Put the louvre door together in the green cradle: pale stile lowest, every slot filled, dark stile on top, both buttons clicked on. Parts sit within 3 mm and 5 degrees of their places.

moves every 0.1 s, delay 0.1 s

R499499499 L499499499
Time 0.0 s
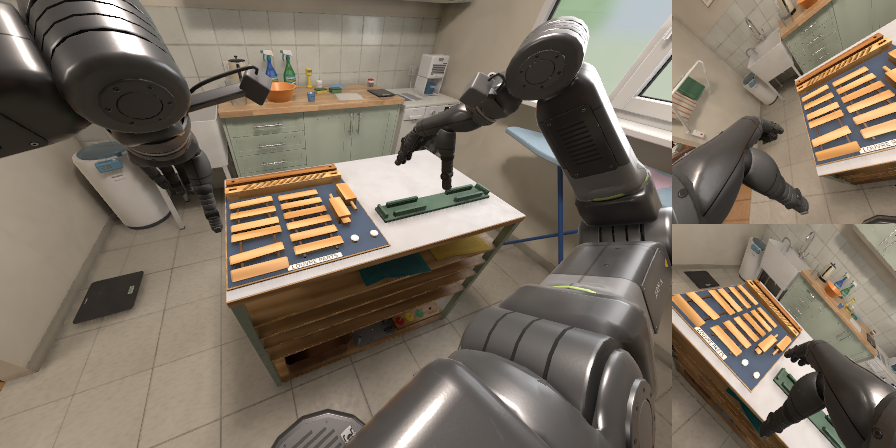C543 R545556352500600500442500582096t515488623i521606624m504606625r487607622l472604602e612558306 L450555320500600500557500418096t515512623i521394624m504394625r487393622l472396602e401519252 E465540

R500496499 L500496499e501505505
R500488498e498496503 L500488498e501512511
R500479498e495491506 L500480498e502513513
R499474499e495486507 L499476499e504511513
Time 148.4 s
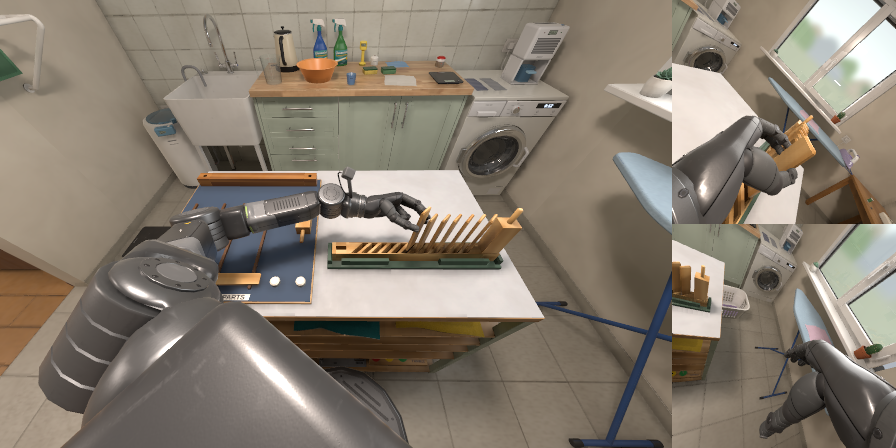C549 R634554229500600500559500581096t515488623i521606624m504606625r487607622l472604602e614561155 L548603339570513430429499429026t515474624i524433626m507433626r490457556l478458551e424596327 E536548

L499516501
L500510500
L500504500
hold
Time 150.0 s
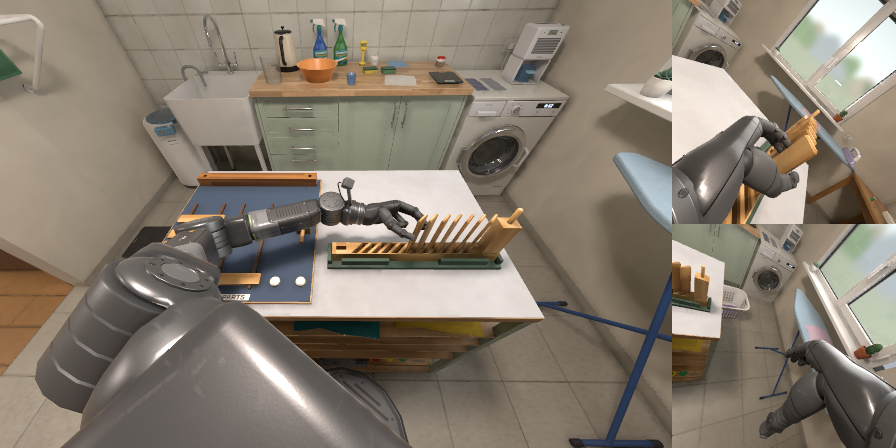C549 R634554229500600500559500581096t515488623i521606624m504606625r487607622l472604602e614561155 L548608339570513430429499429039t515480625i524426625m507426626r490459559l478460554e425598325 E536548

L477493520501498502500r500500504l500500503
L465488526503497507500l500500502e473469506
L455486528505495512500r500500502l500500502e463454507
L448487526506494515500r500500502e458447502
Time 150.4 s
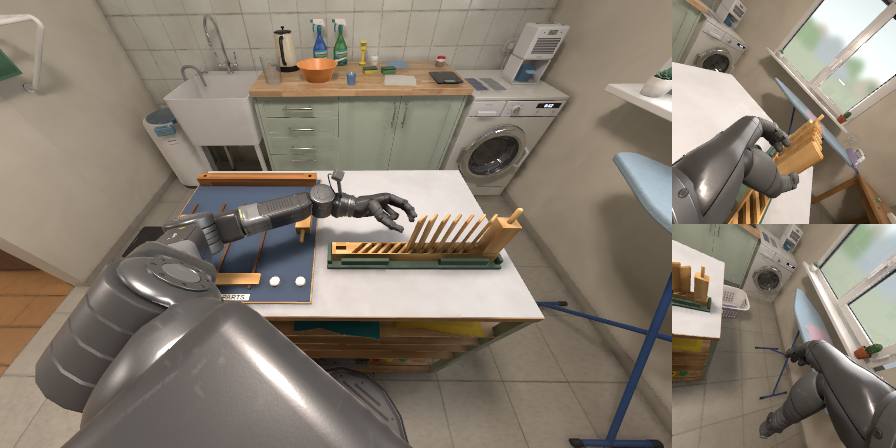C549 R634554229500600500559500581096t515488623i521606624m504606625r487607622l472604602e614561155 L538605347571519432432497427040t515480625i524426626m506426626r490460564l478461558e415588327 E536548

L445491521506493516500e458445495
L443493518507493516500
L443497515507494516500
L442499514507494517500
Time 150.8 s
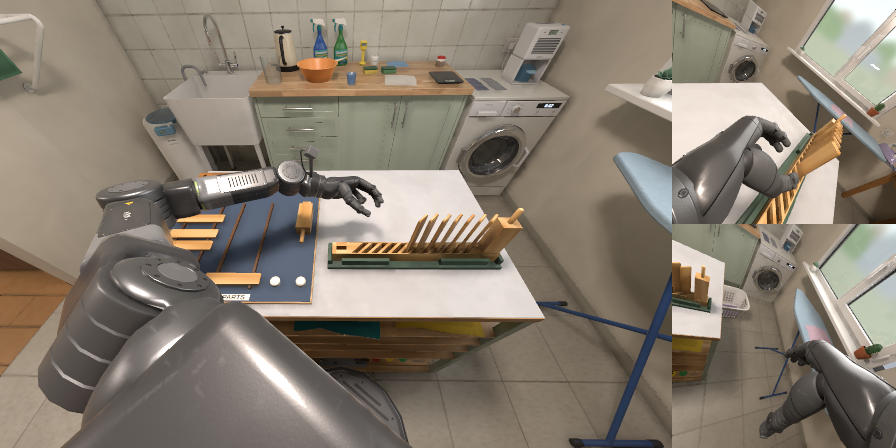C549 R634554229500600500559500581096t515488623i521606624m504606625r487607622l472604602e614561155 L516603355571541442441490420040t515480625i524426626m506426626r490460566l478461559e400567323 E536548

L443500513507494517500
L444501511507493516500
L444503510507493516500
L444504510506494516500
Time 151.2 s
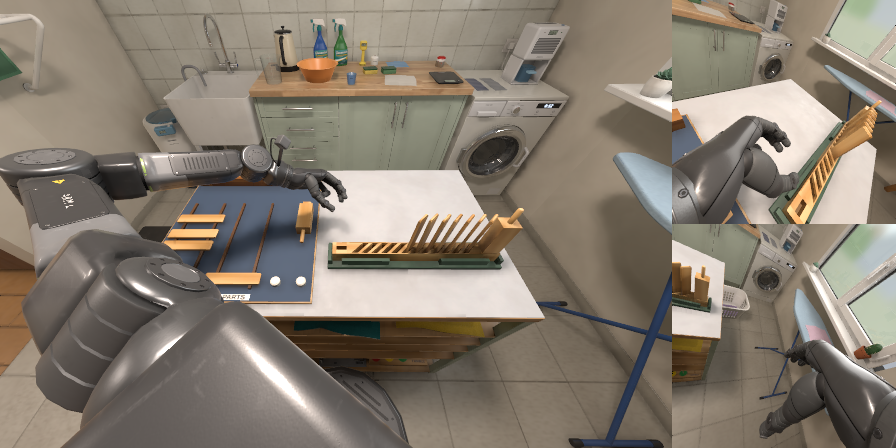C549 R634554229500600500559500581096t515488623i521606624m504606625r487607622l472604602e615561155 L493604361564561454451486414040t515480625i524426626m506426626r490460566l478461559e391546315 E536548

L444505509506494517500
L444505509507493517500
L444506508507493517500
L444507508507494517500
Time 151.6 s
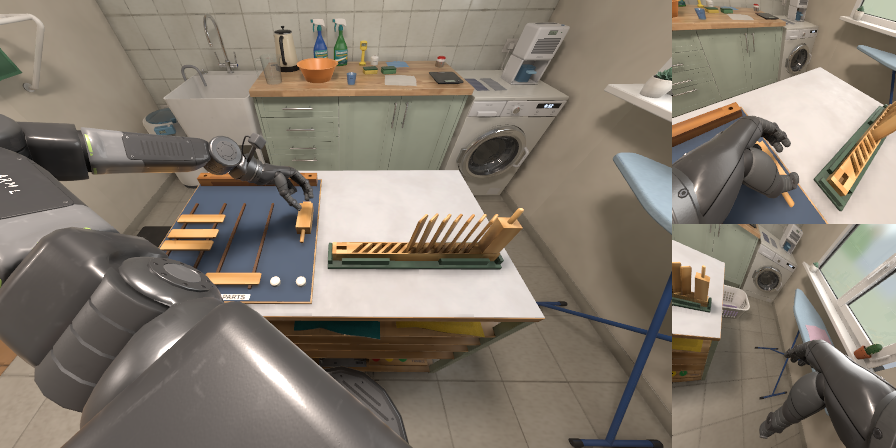C549 R634554229500600500559500581096t515488623i521606624m504606625r487607622l472604602e615561155 L470606365552578466463485408040t515480625i524426626m506426626r490460566l478461559e389530306 E536548

L443508507507494517500
L444509508507493517500
L445510507507493516500
L445510507507493517500
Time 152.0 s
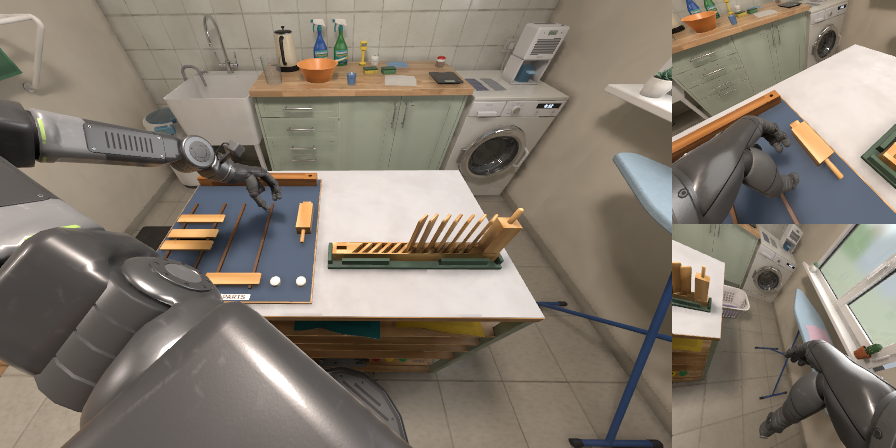C549 R634554229500600500559500581096t515488623i521606624m504606625r487607622l472604602e615561155 L447610368535591478475487404040t515480625i524426626m506426626r490460566l478461559e390519300 E536548

L445511507507493517500
L445512506506493517500
L446514506506493517500
L445515506507493517500
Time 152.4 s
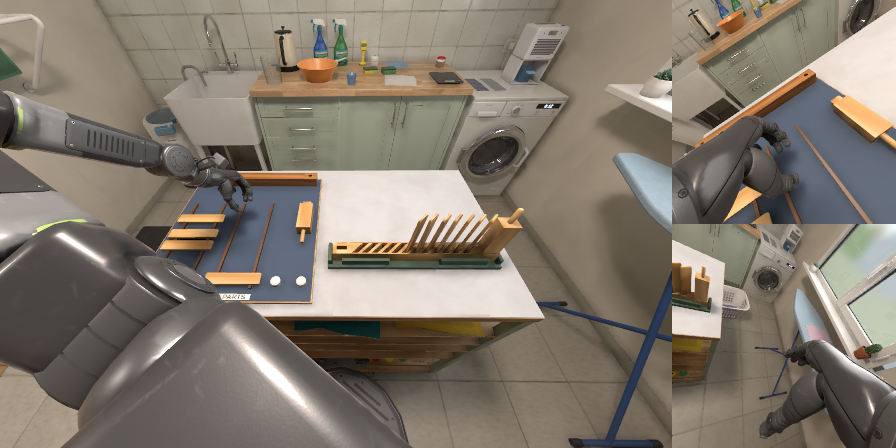C549 R634554229500600500559500581096t515488623i521606624m504606625r487607622l472604602e615561155 L424615371516598490487492401040t515480625i524426626m506426626r490460566l478461559e397509303 E536548

L447517506507494517500e542484538
L449518506507494516500e540497541
L455519505506494513500e527508535
L465518504503497508500
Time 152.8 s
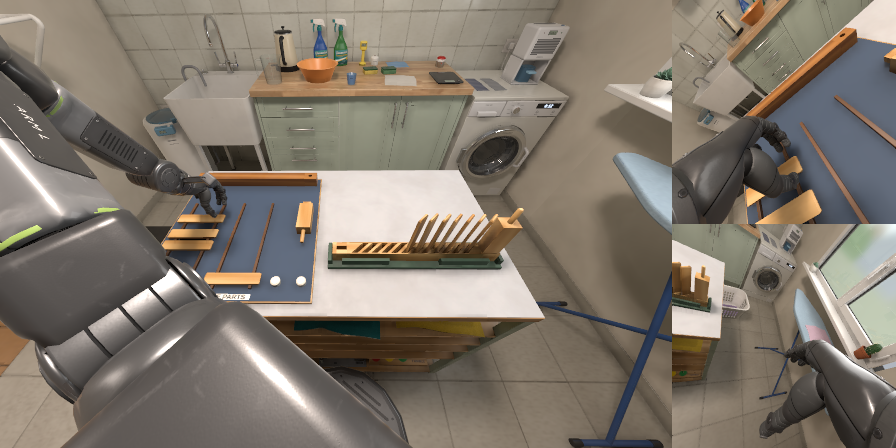C549 R634554229500600500559500581096t515488623i521606624m504606625r487607622l472604602e615561155 L402622373494600499497499400039t515480625i524426626m506426626r490460566l478461559e411506317 E536548

L479514503
L491507501
hold
hold
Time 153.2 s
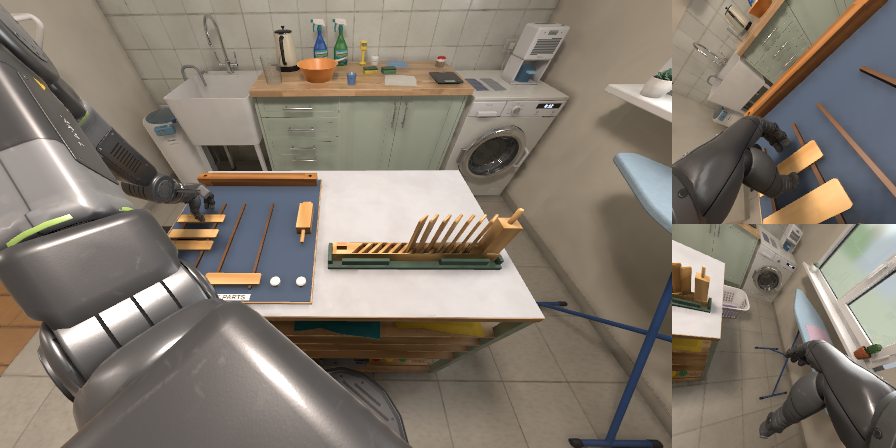C549 R634554229500600500559500581096t515488623i521606624m504606625r487607622l472604602e615561155 L394627374490599501498501400039t515480625i524426626m506426626r490460566l478461559e409510318 E536548

hold
L501506501500499501500
L501513501
L501516501
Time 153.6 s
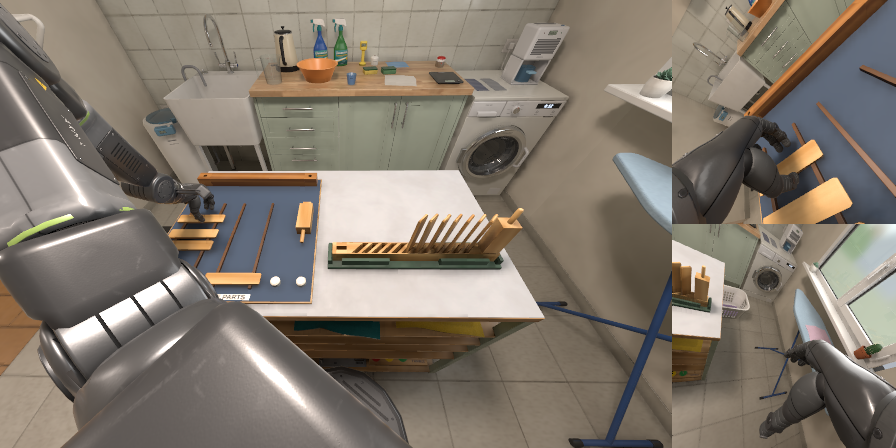C549 R634554229500600500559500581096t515488623i521606624m504606625r487607622l472604602e615561155 L394628374489599501499501400039t515480625i524426626m506426626r490460566l478461559e410512320 E536548

L501514501
L501508500
L501503500
hold
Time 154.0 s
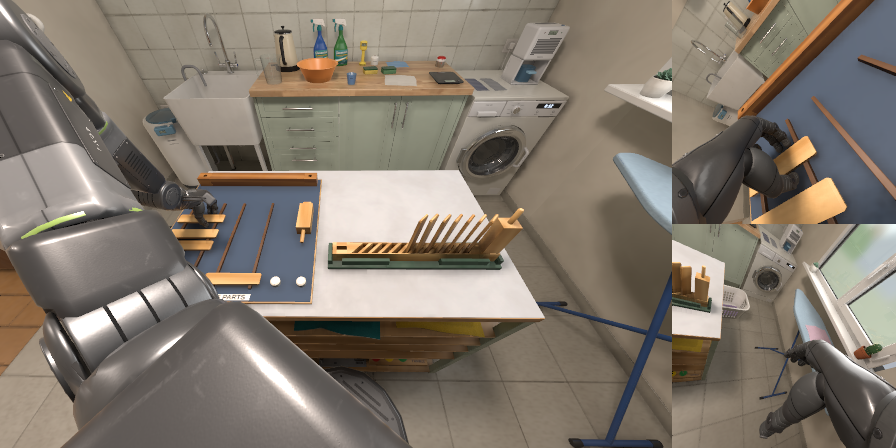C549 R634554229500600500559500581096t515488623i521606624m504606625r487607622l472604602e615561155 L394633374489599501499501400039t515480625i524426626m506426626r490460566l478461559e410515322 E536548

hold
hold
Lt500494500i500506500m500506500
hold
Lt500494500i500506500m500506500
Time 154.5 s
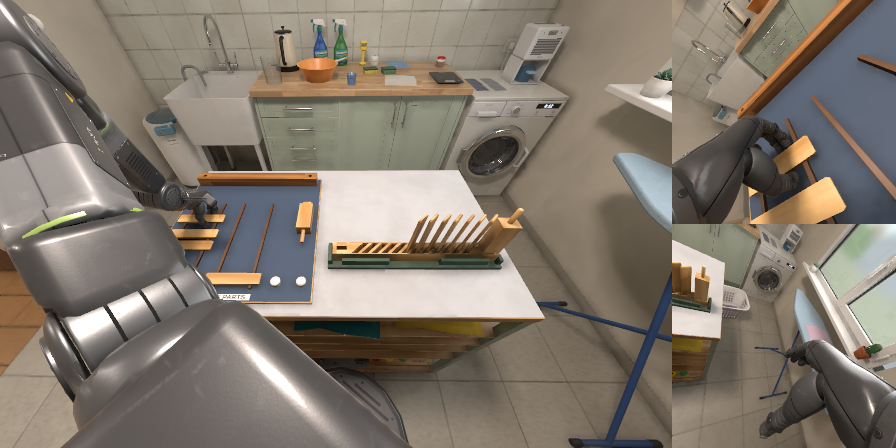C549 R634554229500600500559500581096t515488623i521606624m504606625r487607622l472604602e615561155 L394633374489599501499501400031t515476625i524430626m506430626r490460566l478461559e410515322 E536548

Lt500495500i500506500m500506500
Lt500495499i499503500m500503499
Lt501486496i499506498m500506497r500500498l501500499
Lt502477493i498509497m500510495r500500497l501500497
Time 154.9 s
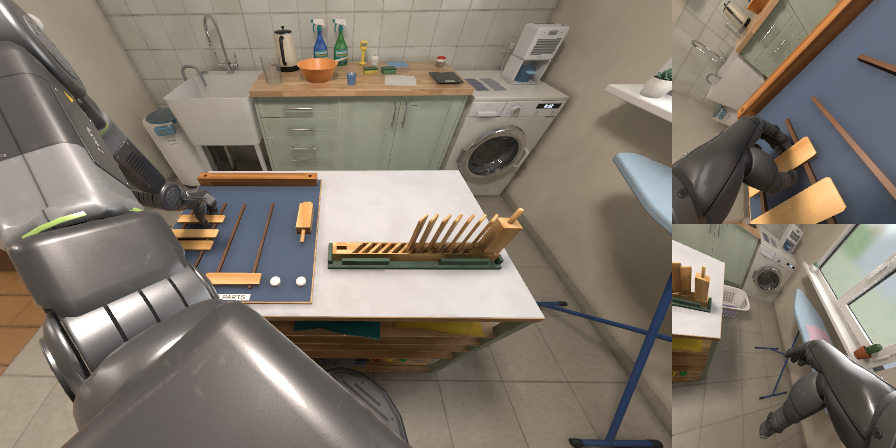C549 R634554229500600500559500581096t515488623i521606624m504606625r487607622l472604602e615561155 L394633374489599501499501400028t515475625i524432626m506432626r490460566l479461559e410515322 E536548

Lt502476492i499511496m500511495
L501495501t502476493i499512497m499512496r500500497
L503486503500500499500t502477493r500500497l500500498
L510480508499502496500l500500498
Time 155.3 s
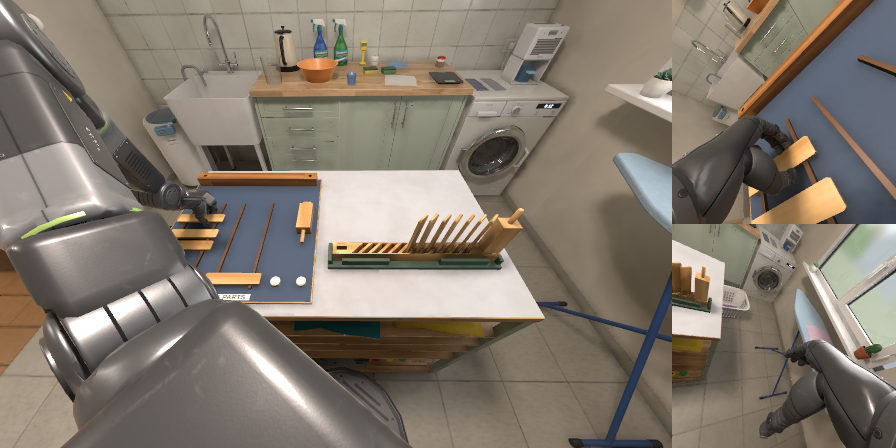C549 R634554229500600500559500581096t515488623i521606624m504606625r487607622l472604602e615561155 L394631375490599501499501400027t515474624i524433625m506432625r490460562l479461556e410513321 E536548

L520480515497503493500r500500497l500499498
L527482520496504491500
L532483520495504489500r500499497l500499498
L536483518495505488500
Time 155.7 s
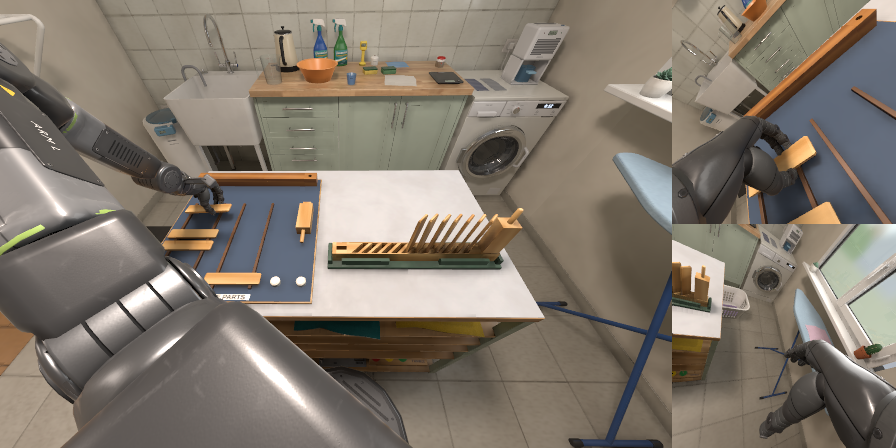C549 R634554229500600500559500581096t515488623i521606624m504606625r487607622l472604602e615561155 L404624381501600496494496400026t515474624i524433625m506432626r490460559l479459553e399515311 E536548

L542483515495506487500
L548482513494506486500r499499498l500499498e484525493
L553481511494507485500
L555481508493507485500
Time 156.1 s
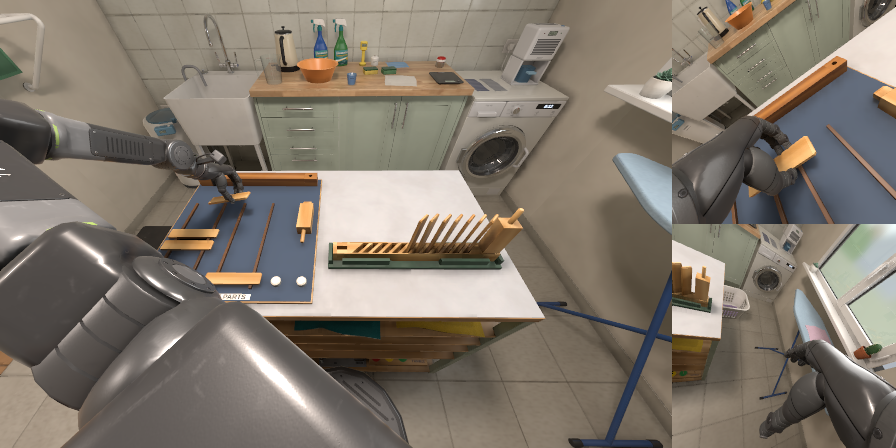C549 R634554229500600500559500581096t515488623i521606624m504606625r487607622l472604602e615561155 L423617386519597487485490402026t515474624i524433625m506432626r490458556l478458551e390526306 E536548

L555481505493507485500r500498499
L555483502493506485500
L556484500494506484500
L556485499494506484500
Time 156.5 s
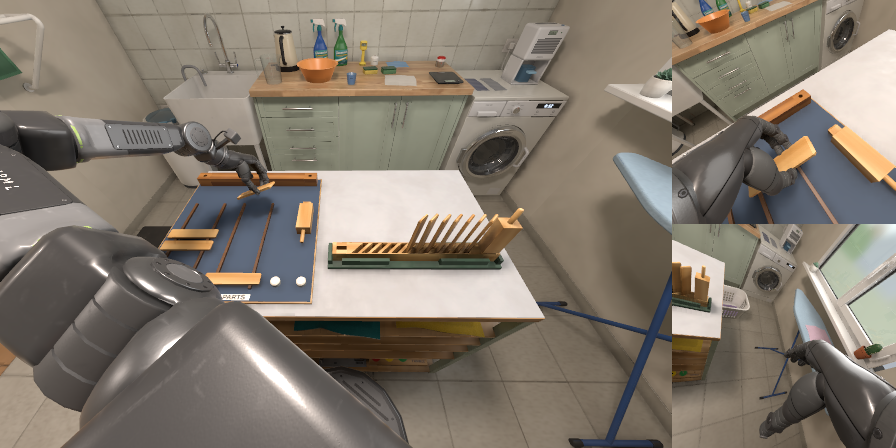C549 R634554229500600500559500581096t515488623i521606624m504606625r487607622l472604602e615561155 L445610386537590476473486405026t515474624i524433625m506432626r490457556l478458551e389535310 E536548

L556485498493507484500
L556486496493507484500
L556487493493506485500
L556488491494506485500
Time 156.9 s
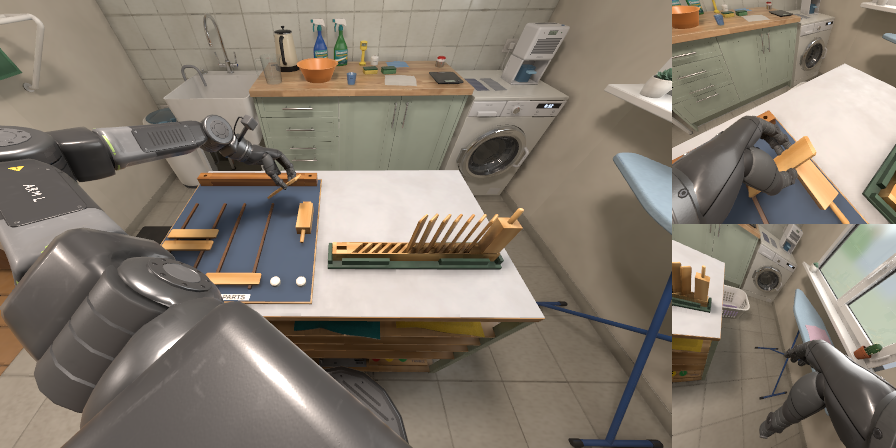C549 R634554229500600500559500581096t515488623i521606624m504606625r487607622l472604602e615561155 L467604384552578464462484409026t515474624i524433625m506432626r490457556l478458551e391547315 E536548

L556489489494506485500
L555490487493507484500
L555491485493507484500
L554492484493506485500
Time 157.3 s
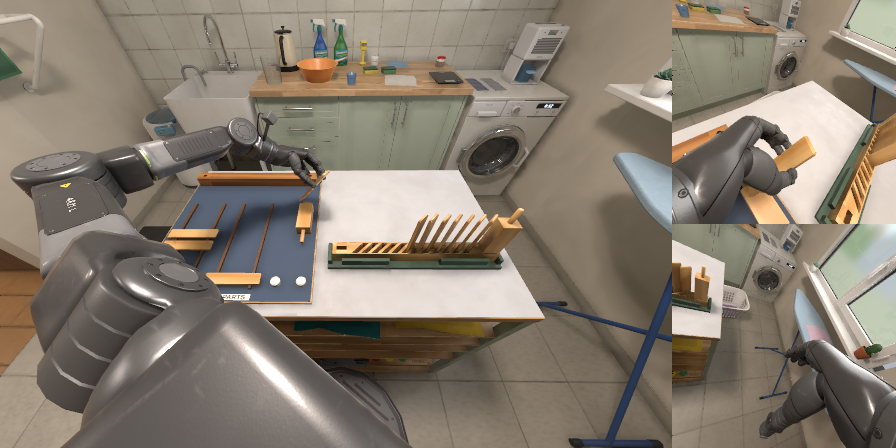C549 R634554229500600500559500581096t515488623i521606624m504606625r487607622l472604602e615561155 L490600378563561452450485415026t515474624i524433625m506432626r490457556l478458551e397560321 E536548

L553493481494506485500
L553494479494506484500
L552496476494506484500
L550498472493506485500
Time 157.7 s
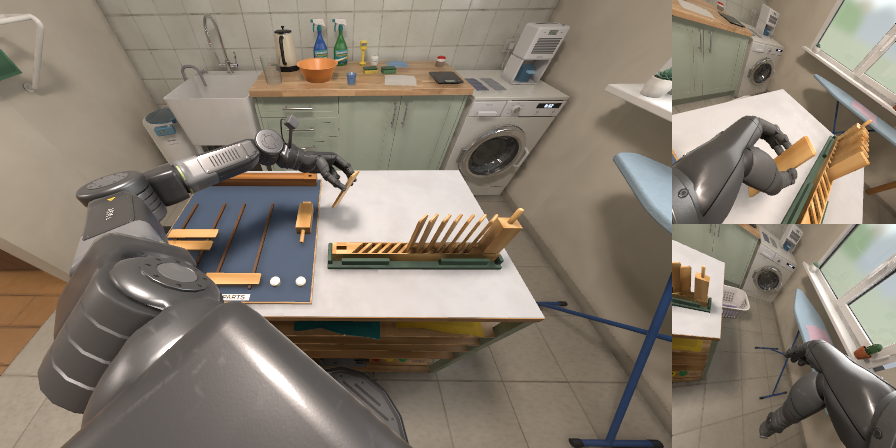C549 R634554229500600500559500581096t515488623i521606624m504606625r487607622l472604602e614561155 L511597369569543442440490421026t515474624i524433625m506432626r490457556l478458551e405573326 E536548

L549500469493507485500
L545502466493507485500
L542504463494506485500
L538506459494505486500
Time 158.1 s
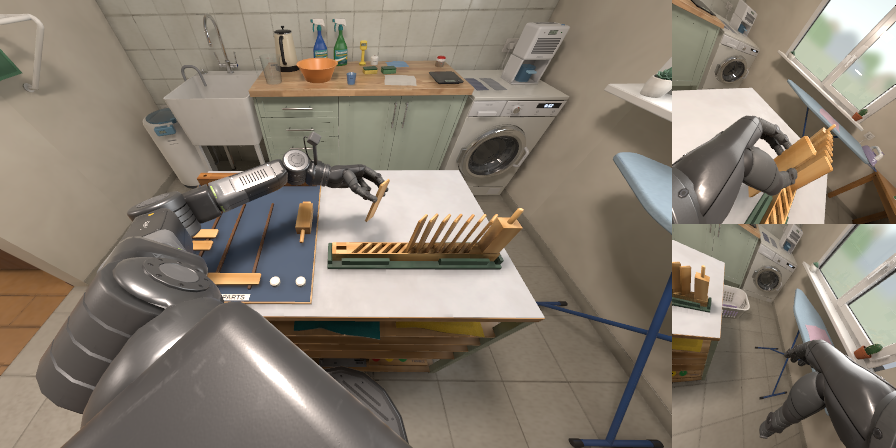C549 R634554229500600500559500581096t515488623i521606624m504606625r487607622l472604602e614561155 L529597355570523432431496427026t515474624i524433625m506432626r490457556l478458551e414587326 E536548

L531508460495505488500e517531491
L522507466496503492500
L512505477
L505502489
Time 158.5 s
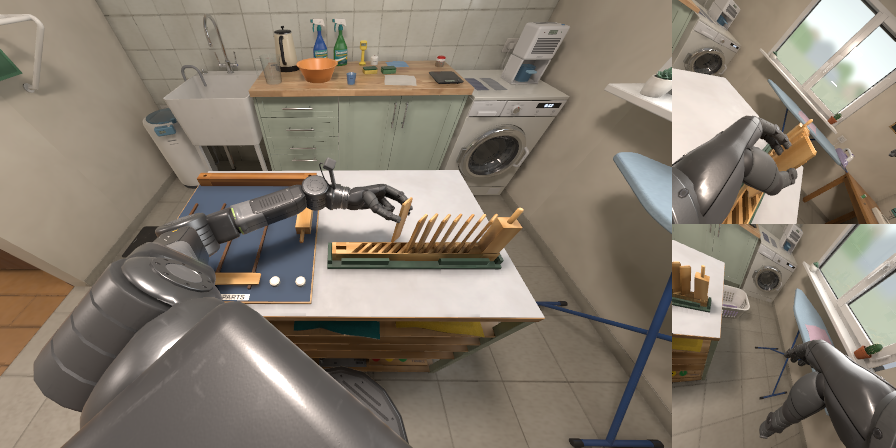C549 R634554229500600500559500581096t515488623i521606624m504606625r487607622l472604602e614561155 L539599341569511428428500431026t515474624i524433625m506432626r490457556l478458551e419596323 E536548

hold
hold
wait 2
L499500501
L498500501
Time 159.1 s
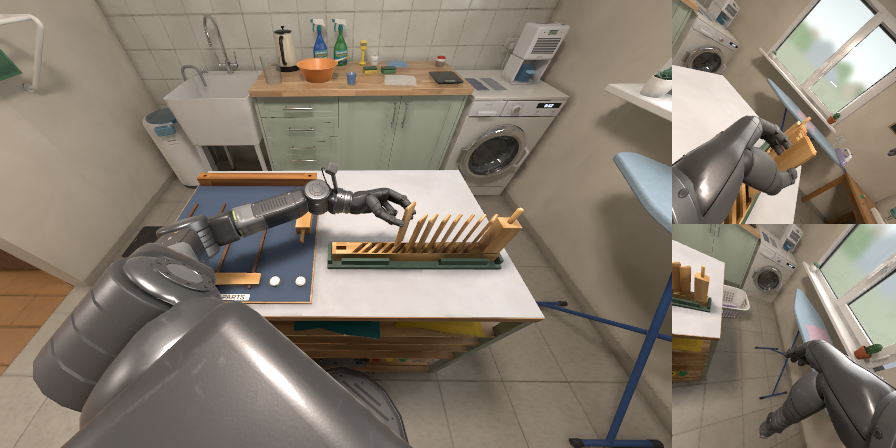C549 R634554229500600500559500581096t515488623i521606624m504606625r487607622l472604602e614561155 L539599341569511428428500431026t515474624i524433625m506432626r490457556l478458551e419597323 E536548

hold
hold
hold
L504500497501500501500
L507501495501499502500
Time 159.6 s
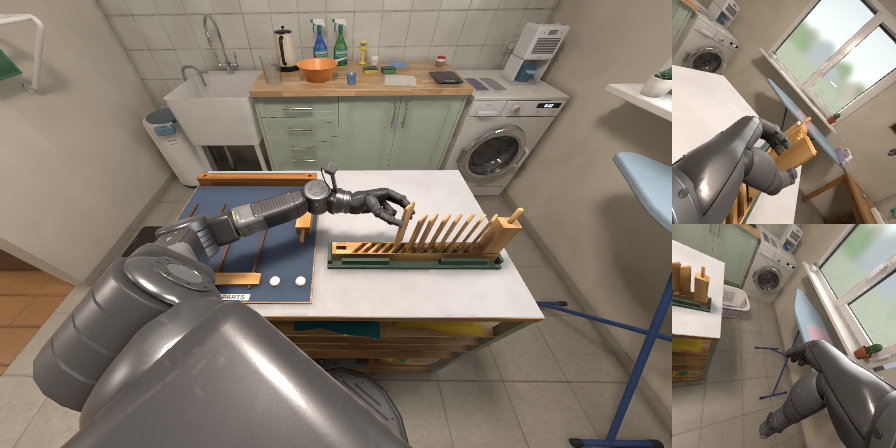C549 R634554229500600500559500581096t515488623i521606624m504606625r487607622l472604602e614561155 L539599341569511429428500430026t515474624i524433625m506432626r490457556l478458551e419596323 E536548

L506503495
L502506498
L500510500
L499514501
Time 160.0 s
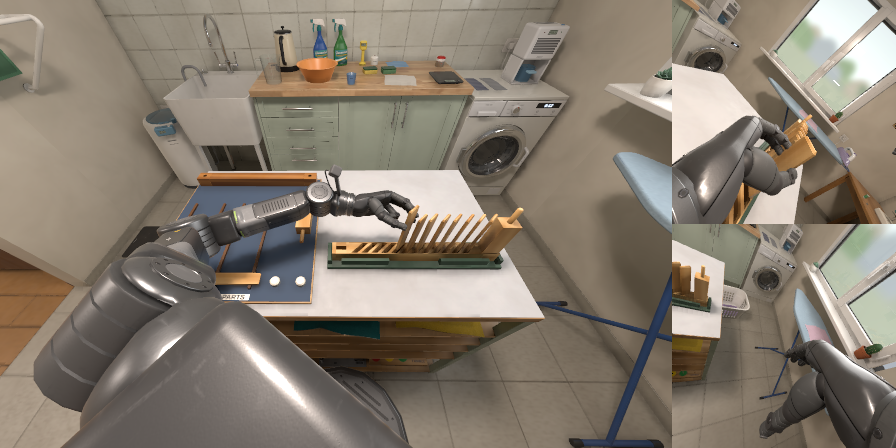C549 R634554229500600500559500581096t515488623i521606624m504606625r487607622l472604602e614561155 L541601339569513429429499430026t515474624i524433625m506432626r490457556l478458551e419597323 E536548

L499517501
L500516501
L500510500
Li498512496
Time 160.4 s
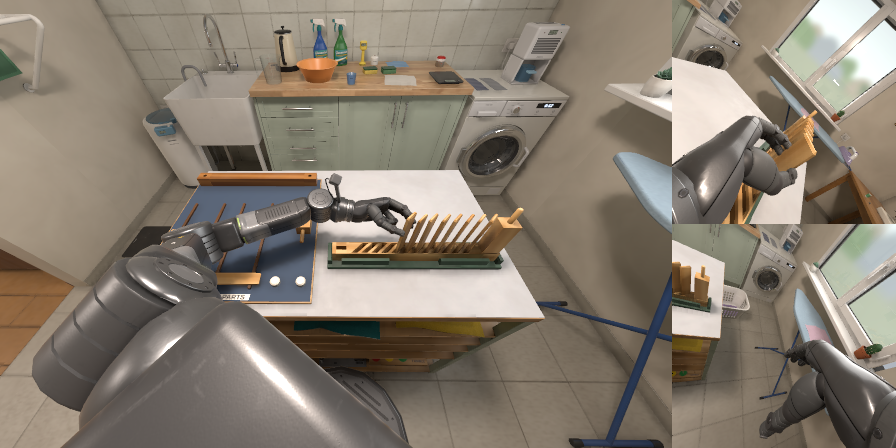C549 R634554229500600500559500581096t515488623i521606624m504606625r487607622l472604602e614561155 L541607339569513429429499430026t515474624i524433625m506432626r490457556l478458551e421601321 E536548

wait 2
L499501501t501488497i499506499m500506498
Lt500499500i501500500m500501500
Lt500501500i500499500m500499500
Lt500501500i500499500m500498500
Lt500502500i500498500m500498500
Lt500502500i500497500m500497500
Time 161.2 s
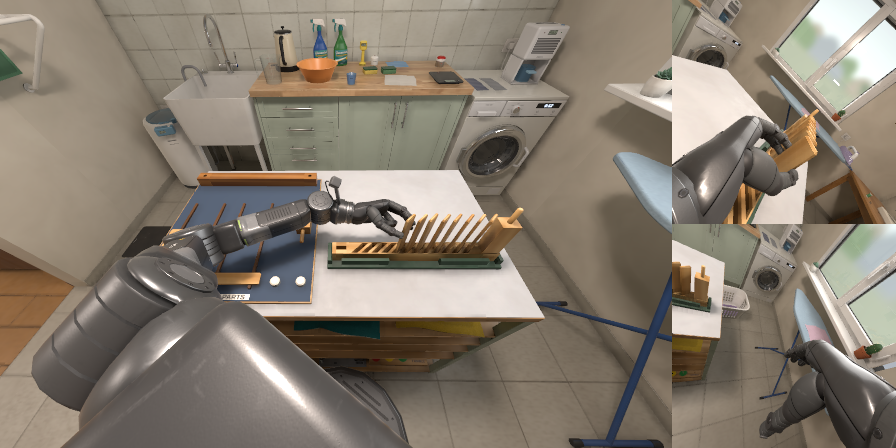C549 R634554229500600500559500581096t515488623i521606624m504606625r487607622l472604602e614561155 L541608339569513429429499430031t516477625i524430626m506430626r490457556l478458551e421601321 E536548

Lt500505500i500495500m500496500r500502504l500501503
L499499502t500503500
L492498508i499498500r500502507l501502506
L484495517501499501500r500500504
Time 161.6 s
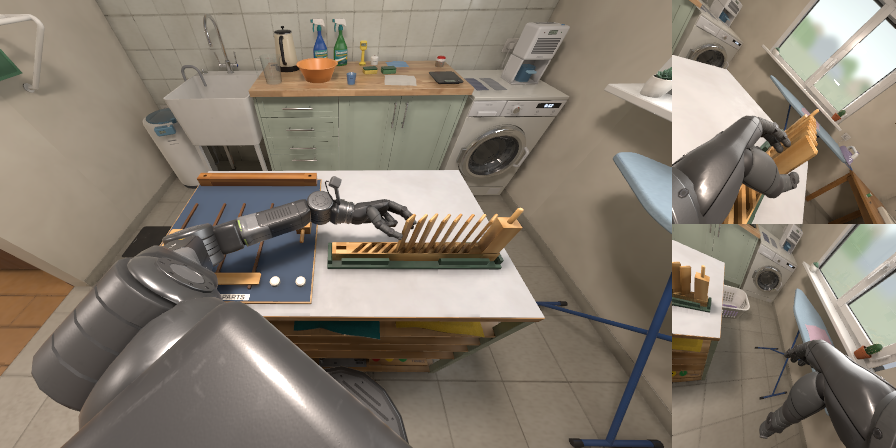C549 R634554229500600500559500581096t515488623i521606624m504606625r487607622l472604602e614561155 L540608340570513429429499430039t515480625i524426626m506426626r490459560l478460554e420600321 E536548

L476492530502497505500r500500504l500500503e486479507
L471489540505495509500r500500502l500500502e482468512
L464488545506494512500r500500502l500500502e478461512
L460489542507493514500r500500502
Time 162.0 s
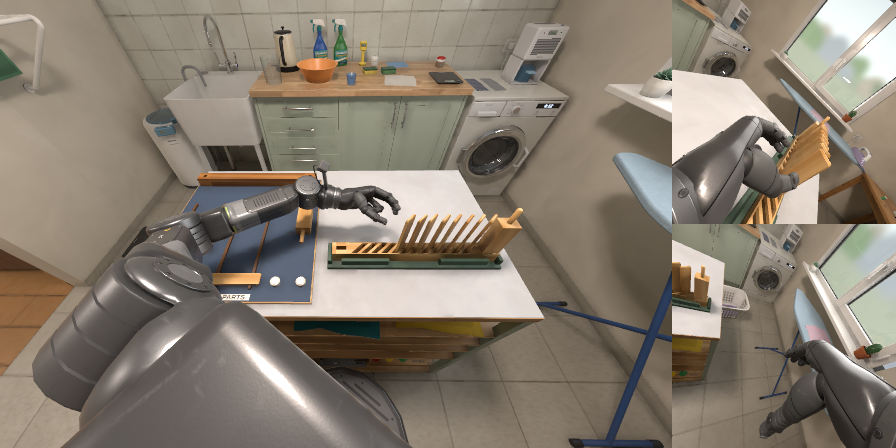C549 R634554229500600500559500581096t515488623i521606624m504606625r487607622l472604602e614561155 L529604354572524434433496426039t515480625i524426626m506426626r490459564l478460558e414590324 E536548

L455491538508492515500
L451493533508492515500r500501501
L448496527508493515500
L446497524507493515500
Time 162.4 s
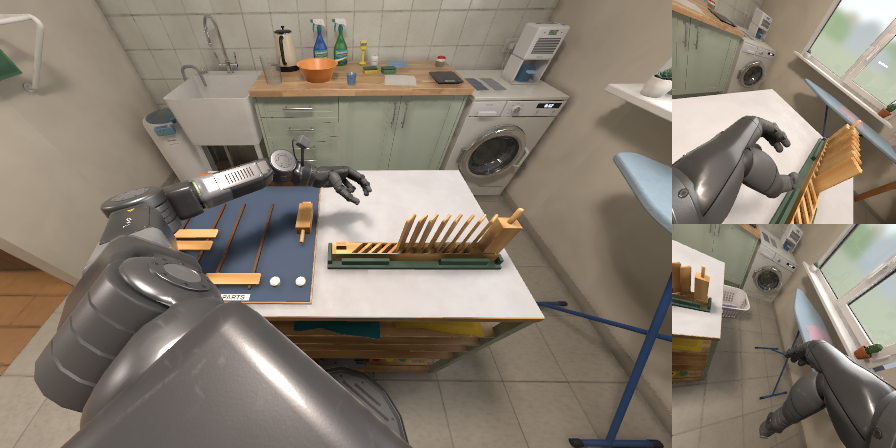C549 R634554229500600500559500581096t515488623i521606624m504606625r487607622l472604602e614561155 L510603368571545446443492418039t515480625i524426626m506426626r490460566l478460559e403574324 E536548

L446499520507493515500
L444500518508492515500
L444502514508492515500
L444502511508493515500
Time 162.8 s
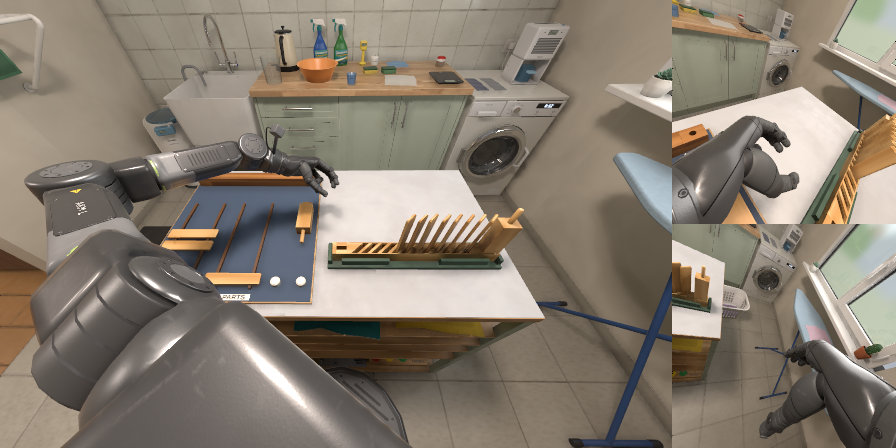C549 R634554229500600500559500581096t515488623i521606624m504606625r487607622l472604602e615561155 L488603376565564459454490412039t515480625i524426626m506426626r490460566l478460559e394554318 E536548

L443503509507493515500e490446483
L442504507507493515500
L442505505508492515500
L443506503508492515500
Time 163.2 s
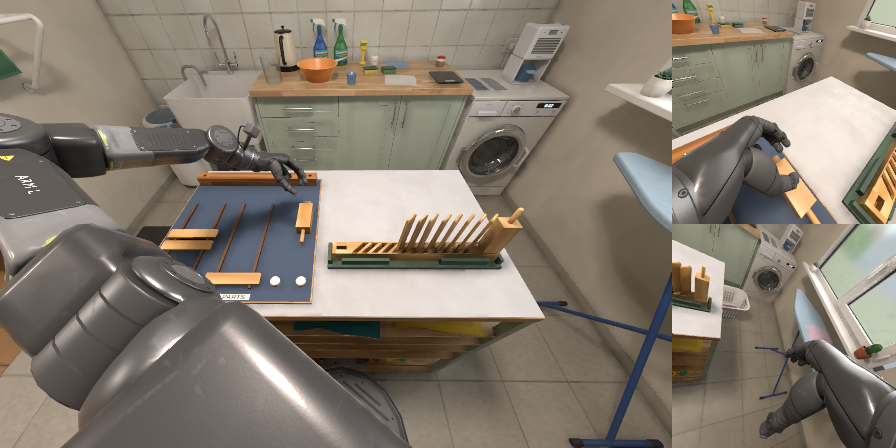C549 R634554229500600500559500581096t515488623i521606624m504606625r487607622l472604602e615561155 L464606379554580473465492407039t515480625i524426626m506426626r490460566l478460559e390534311 E536548

L443507501508493515500e494475479
L443508500507493516500
L443509498507492516500
L444510495507492515500
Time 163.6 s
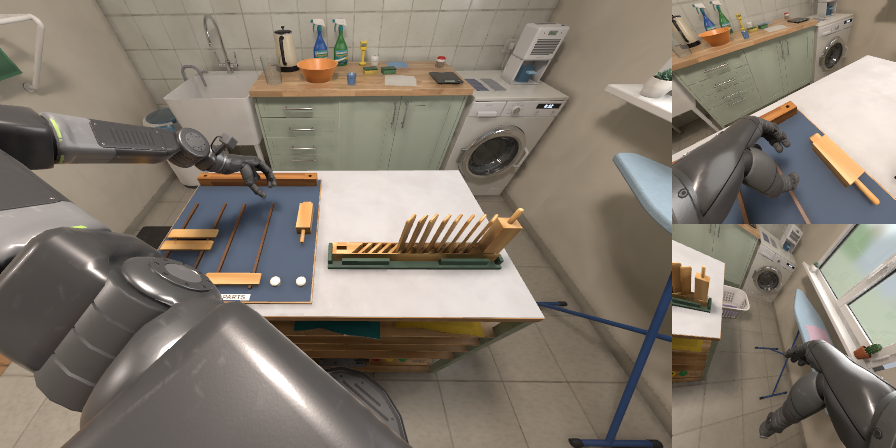C549 R634554229500600500559500581096t515488623i521606624m504606625r487607622l472604602e615561155 L441610380538592487477496403039t515480625i524426626m506426626r490460566l478460559e389524303 E536548

L446511494508493515500
L445512492508493515500
L446513489507492515500
L447513487507492515500
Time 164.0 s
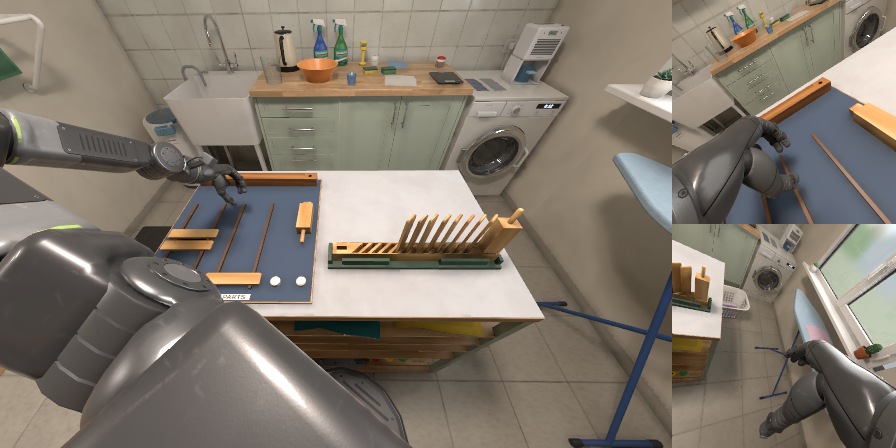C549 R634554229500600500559500581096t515488623i521606624m504606625r487607622l472604602e615561155 L418615377520598500488503401039t515480625i524426626m506426626r490460566l478460559e389517297 E536548

L448514483507492516500
L449516480507493516500e511485505
L454518475507493515500e510490507
L458519471507493514500
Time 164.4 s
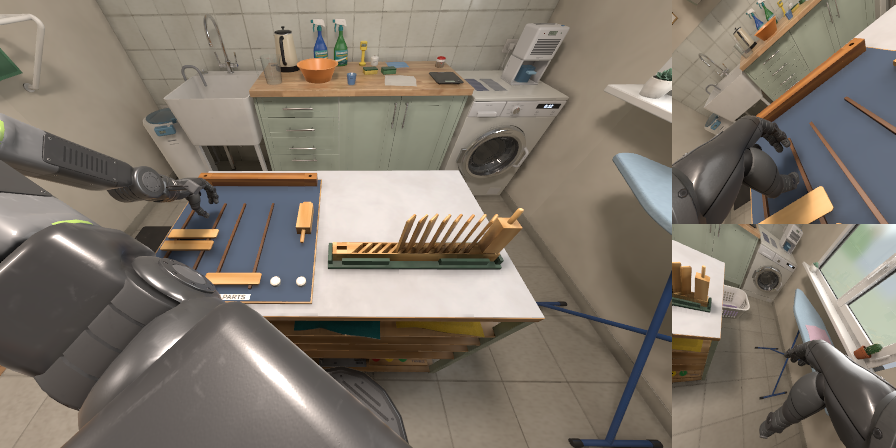C549 R634554229500600500559500581096t515488623i521606624m504606625r487607622l472604602e615561155 L396621370499599511496511401039t515480625i523426626m506426626r490460566l478460559e393511298 E536548

L470516473504495509500
L482511478502498505500
L493506488
hold
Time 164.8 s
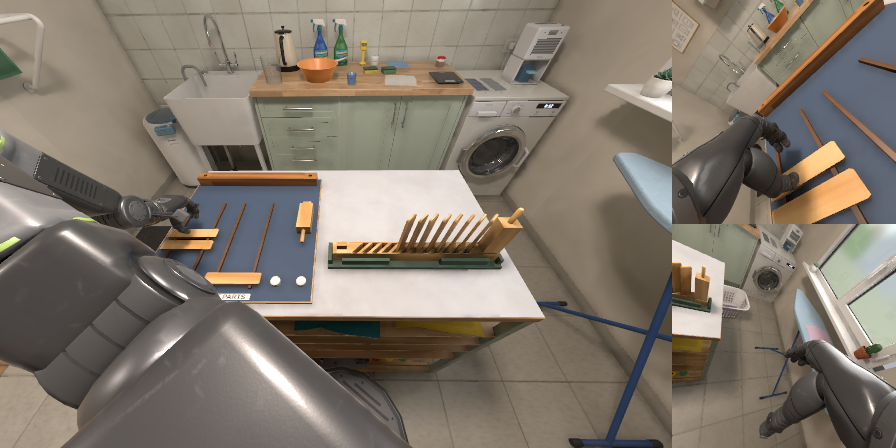C549 R634554229500600500559500581096t515488623i521606624m504606625r487607622l472604602e615561155 L387626361490598516499516401039t515480625i523426626m506426626r490460566l478460559e393511299 E536548

L501500500
hold
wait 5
L501504500
L502509500
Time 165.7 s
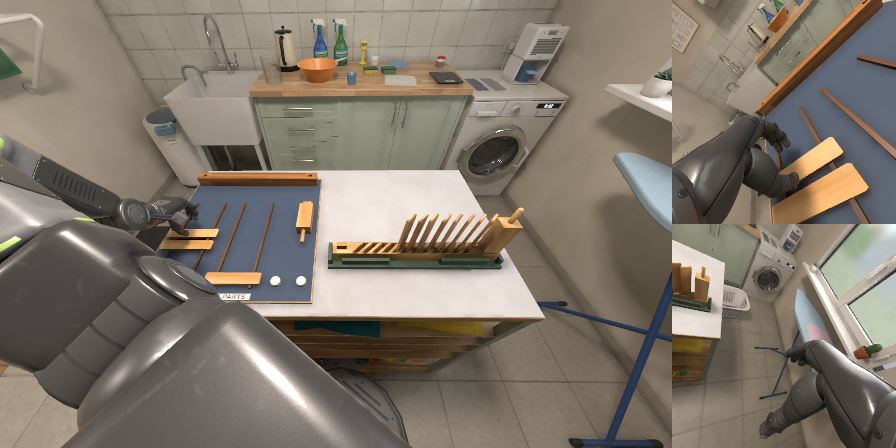C549 R634554229500600500559500581096t515488623i521606624m504606625r487607622l472604602e615561155 L387626361489598515499515401039t515480625i523426626m506426626r490460566l478460559e393512299 E536548

L501511500
L501509501
hold
L501501501
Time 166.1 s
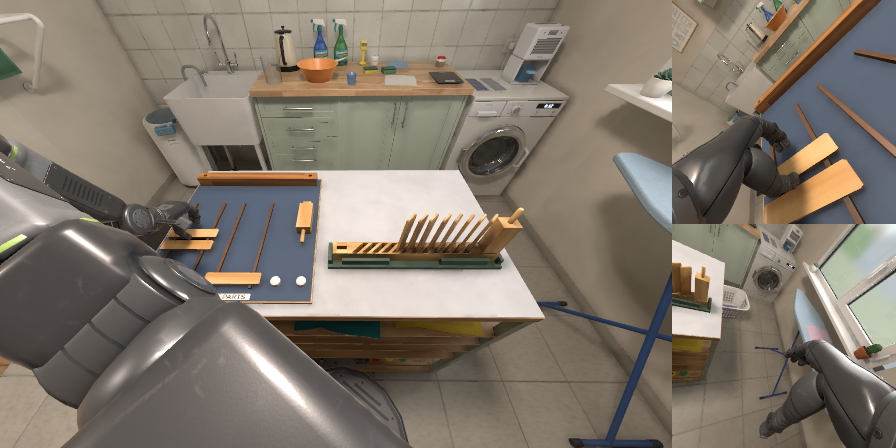C549 R634554229500600500559500581096t515488623i521606624m504606625r487607622l472604602e615561155 L387630360489598515499515401039t515480625i523426626m506426626r490460566l478460559e393515301 E536548

L501499504
L501500507
L501500509
L501499508
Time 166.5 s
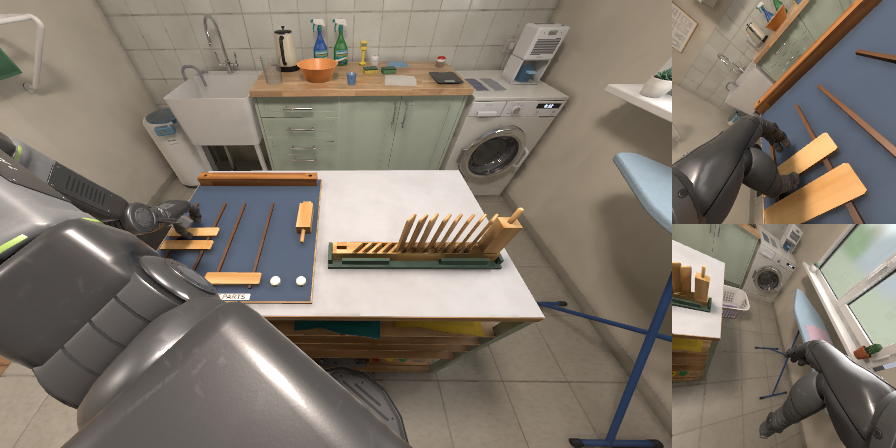C549 R634554229500600500559500581096t515488623i521606624m504606625r487607622l472604602e615561155 L387630363490598515499515401039t515480625i523426626m506426626r490460566l478460559e393515302 E536548

L503494505499500500500
L506489502497500500500t499500500
L512489499493500500500
L516493498490500500500
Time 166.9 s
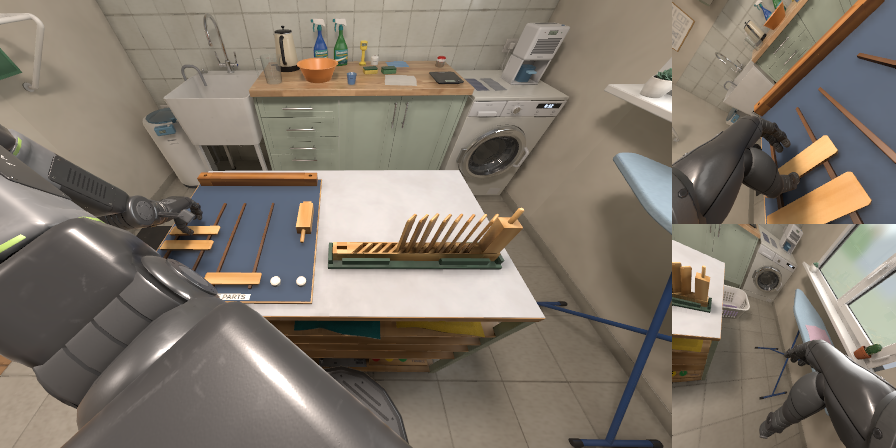C549 R634554229500600500559500581096t515488623i521606624m504606625r487607622l472604602e615561155 L389627363490599511499511401039t515480625i523426626m506426626r490460566l478460559e395512303 E536548

L516497498491500500500
L511498500494500500500
L506499500497500500500
L503500500
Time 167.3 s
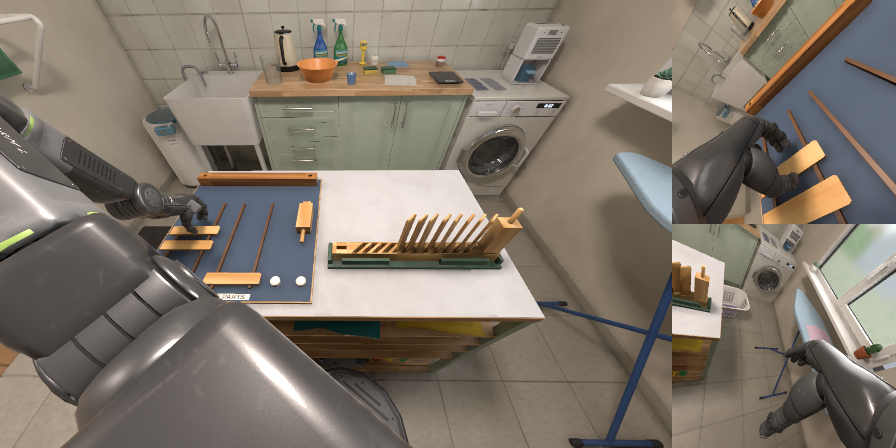C549 R634554229500600500559500581096t515488623i521606624m504606625r487607622l472604602e615561155 L394627362490599502499501400039t515480625i523426626m506426626r490460566l478460559e399508306 E536548

hold
hold
hold
L500506500499499500500
L500513500
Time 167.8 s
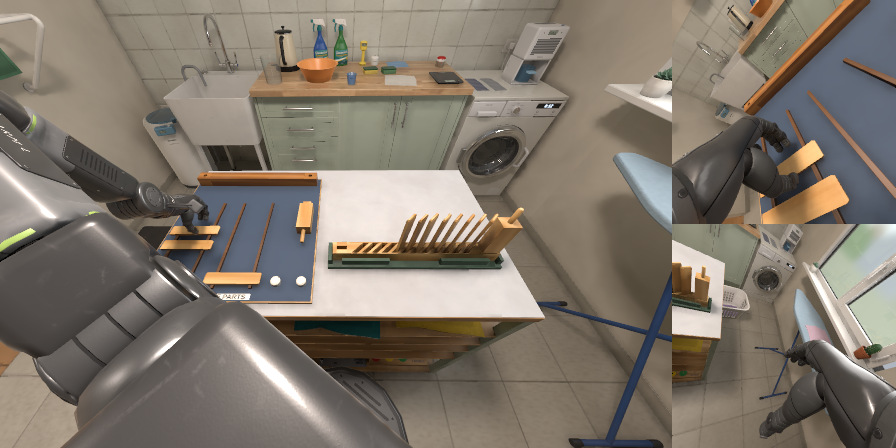C549 R634554229500600500559500581096t515488623i521606624m504606625r487607622l472604602e615561155 L394627362490599501499501400039t515480625i523426626m506426626r490460566l478460559e400509307 E536548

L500517500499499500500
L501515501
L501509501
hold
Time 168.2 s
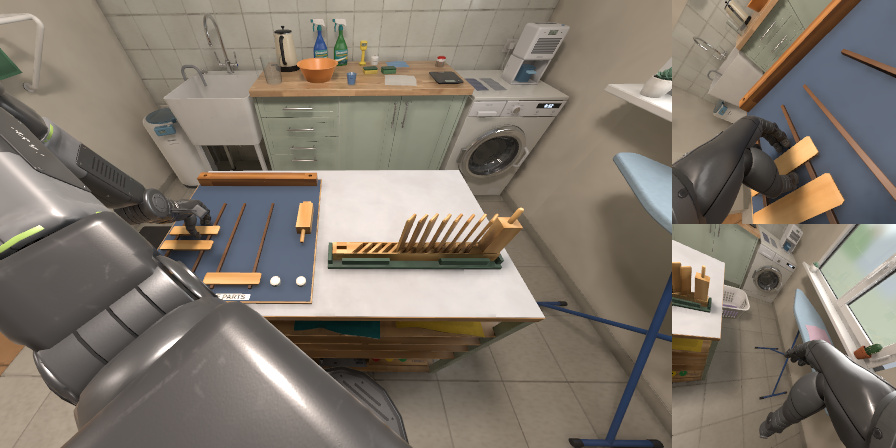C549 R634554229500600500559500581096t515488623i521606624m504606625r487607622l472604602e615561155 L394633362490599500501500400039t515480625i523426626m506426626r490460566l478460559e399513310 E536548

hold
hold
Lt500494500i500505500m500506500
hold
Lt500494500i500505500m500506500
